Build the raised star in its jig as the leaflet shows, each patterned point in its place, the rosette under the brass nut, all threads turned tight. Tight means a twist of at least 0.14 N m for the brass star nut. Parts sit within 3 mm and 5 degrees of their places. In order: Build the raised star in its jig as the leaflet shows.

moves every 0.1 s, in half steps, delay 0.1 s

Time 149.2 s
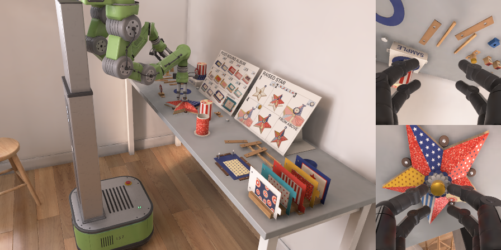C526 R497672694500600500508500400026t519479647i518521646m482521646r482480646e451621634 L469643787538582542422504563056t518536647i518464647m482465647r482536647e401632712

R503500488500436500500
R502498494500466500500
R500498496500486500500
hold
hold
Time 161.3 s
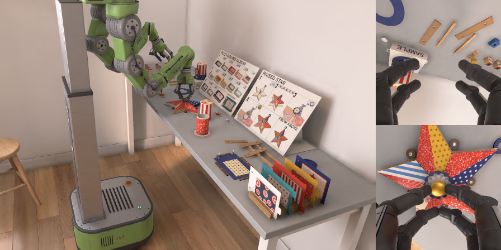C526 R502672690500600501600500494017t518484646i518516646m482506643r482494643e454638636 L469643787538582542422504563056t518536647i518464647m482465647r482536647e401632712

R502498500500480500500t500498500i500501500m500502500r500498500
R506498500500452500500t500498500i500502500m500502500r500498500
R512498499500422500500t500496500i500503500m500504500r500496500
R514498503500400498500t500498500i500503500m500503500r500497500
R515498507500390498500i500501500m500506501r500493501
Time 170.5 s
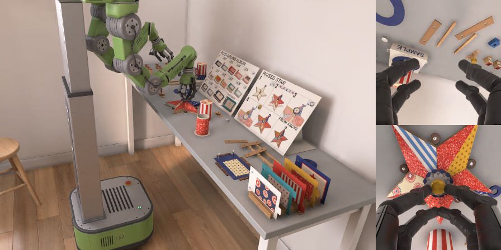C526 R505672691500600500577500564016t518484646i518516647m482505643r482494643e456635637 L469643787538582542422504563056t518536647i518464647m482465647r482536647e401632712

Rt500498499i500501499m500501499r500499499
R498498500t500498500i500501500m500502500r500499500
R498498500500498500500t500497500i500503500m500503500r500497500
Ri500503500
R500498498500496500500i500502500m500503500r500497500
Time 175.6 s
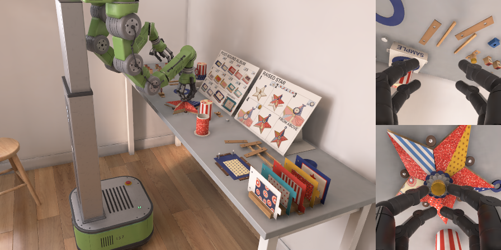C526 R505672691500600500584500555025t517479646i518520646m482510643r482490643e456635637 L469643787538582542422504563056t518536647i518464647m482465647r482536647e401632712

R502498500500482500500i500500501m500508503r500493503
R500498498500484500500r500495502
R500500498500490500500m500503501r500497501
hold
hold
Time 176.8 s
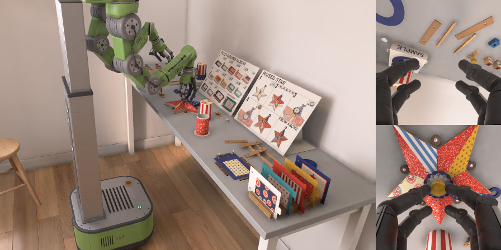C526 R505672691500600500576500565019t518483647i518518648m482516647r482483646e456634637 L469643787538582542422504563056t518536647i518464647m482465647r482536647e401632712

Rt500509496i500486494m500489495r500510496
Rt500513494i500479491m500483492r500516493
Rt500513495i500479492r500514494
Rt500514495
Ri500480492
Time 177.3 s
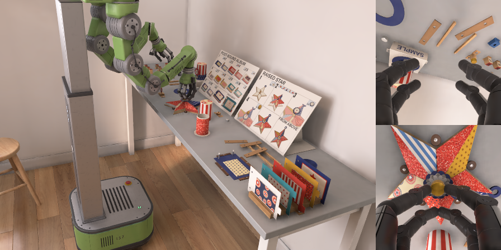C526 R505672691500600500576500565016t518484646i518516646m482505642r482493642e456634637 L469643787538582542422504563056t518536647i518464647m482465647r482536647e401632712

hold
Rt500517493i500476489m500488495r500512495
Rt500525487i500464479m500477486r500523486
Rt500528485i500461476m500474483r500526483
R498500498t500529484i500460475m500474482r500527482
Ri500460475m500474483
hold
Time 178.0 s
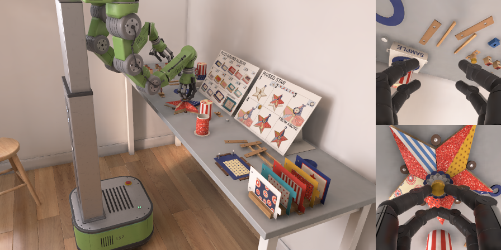C526 R505672691500600500576500565015t518485646i518515646m482504641r482494642e456634637 L469643787538582542422504563056t518536647i518464647m482465647r482536647e401632712

hold
R498500498502502500500
R498500498500506500500
R496500496500518500500
R496500496500530500500
R494500494500534500500
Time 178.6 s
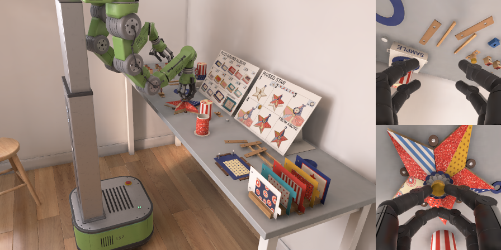C526 R505672691500600500584500555015t517485646i518515646m482504642r482494642e456635637 L469643787538582542422504563056t518536647i518464647m482465647r482536647e401632712

R494498494500534500500
R496500496500524500500
R498500498500514500500
hold
hold
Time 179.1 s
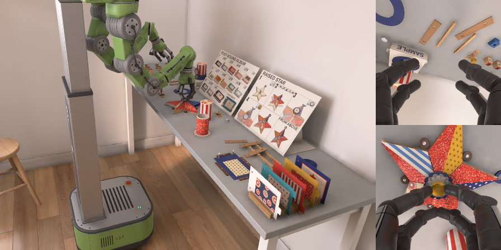C526 R504672691500600500592500539015t517485646i518516646m482504642r482494642e455636636 L469643787538582542422504563056t518536647i518464647m482465647r482536647e401632712

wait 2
R498498498500504500500
R498498498500508500500
R498500498500512500500
R498500496500514500500
R498498496500512498500
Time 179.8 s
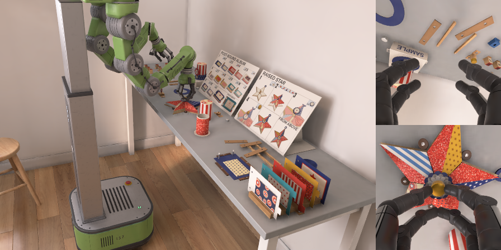C526 R504672691500600500594500533015t517485646i518515646m482504642r482494642e455636636 L469643787538582542422504563056t518536647i518464647m482465647r482536647e401632712

R498500498500510500500t502528485i499459475
Ri499459475
Ri499459475
Ri498460475
Ri498460475
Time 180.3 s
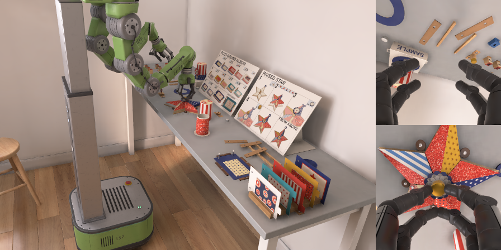C526 R503672691500600500596500529015t518485646i518515646m482504642r482494642e455636636 L469643787538582542422504563056t518536647i518464647m482465647r482536647e401632712

Ri498459475
R498498498500504498500i498459475
R498498498500506500500i498459475
R498500498500512500500i498459475
R498500496500516500500i498459475
R498498496500514500500i498460475
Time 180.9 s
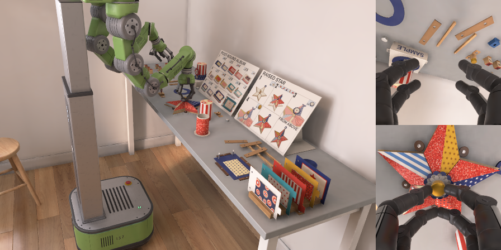C526 R503672690500600500597500523015t518485646i518515646m482504642r482494642e455636636 L469643787538582542422504563056t518536647i518464647m482465647r482536647e401632712

R498500498500508500500i498460475
R498500498500504500500i498460475
Ri498460475
Ri498460475
Ri498460475
Rt501522490i498468483m500480488r500521488
Rt500508497i499488496m500493497r500508497
Rt500499500i500500501m500501500r500499500
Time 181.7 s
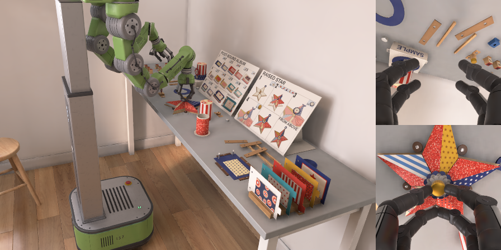C526 R503672690500600500598500519015t518485646i518516646m482504642r482494642e455637636 L469643787538582542422504563056t518536647i518464647m482465647r482536647e401632712

Rt500499500i500501500
Rt500498500i500501500m500501500r500499500
Rt500498500i500501499m500501500r500498500
Rt501494500i500505499m500508501r500493501
Rt501493500i500507499m500513502r500489502
Rt501496500i500505500m500514503r500488503
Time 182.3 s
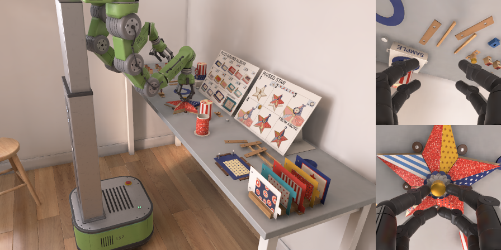C526 R503673690500600500598500518026t518479646i518520646m482510643r482488643e455637636 L469643787538582542422504563056t518536647i518464647m482465647r482536647e401632712

Rm500510503
Rm500506502r500494501
R500496498m500504501r500497501
R500494498
R500492498
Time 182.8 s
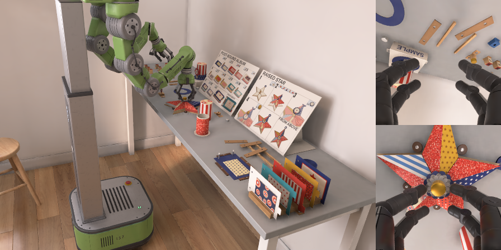C526 R503672690500600500598500518032t518476646i518524646m482522646r482477646e455637636 L469643787538582542422504563056t518536647i518464647m482465647r482536647e401632712

R500490498
R500486494506498494500
R503478486511496487500
R514454469517486483500
R524428452518478477500
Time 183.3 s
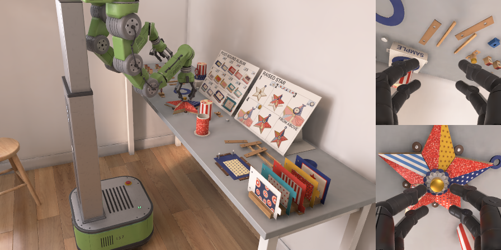C526 R504668689506600506598493521032t518476646i518524646m482524646r482476647e452638632 L469643787538582542422504563056t518536647i518464647m482465647r482536647e401632712

R529410436519470464500e468502450
R530402425520466452500e459510441
R527416428516468449500e452514443
R522442440511476455500
R513468463506486469500
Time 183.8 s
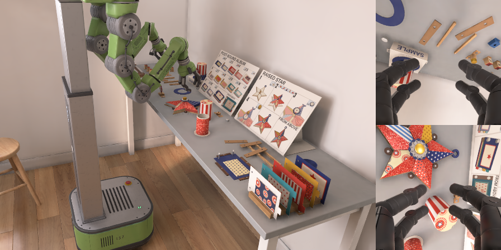C526 R512647674534590527582458540032t518476646i518524646m482524646r482476647e444640621 L469643787538582542422504563056t518536647i518464647m482465647r482536647e401632712

R507486481503494484500
R502496494500498494500
hold
R498500498
hold
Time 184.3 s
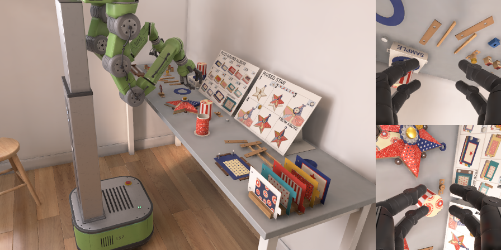C526 R514643669544584532572446544032t518476646i518524646m482524646r482476647e439641616 L469643787538582542422504563056t518536647i518464647m482465647r482536647e402632712

hold
hold
hold
hold
hold
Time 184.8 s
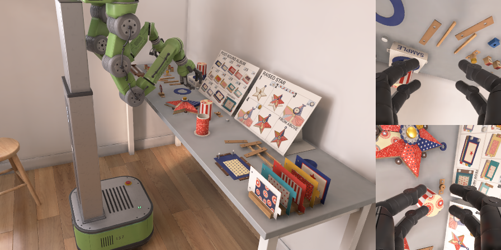C526 R514643669544584531572446544032t518476646i518524646m482524646r482476647e439641616 L469643787538582542422504563056t518536647i518464647m482465647r482536647e402632712

hold
hold
hold
hold
hold
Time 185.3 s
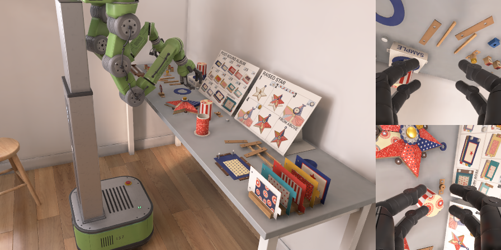C526 R514643669544584531572446544032t518476646i518524646m482524646r482476647e439641616 L469643787538582542422504563056t518536647i518464647m482465647r482536647e402632712

done
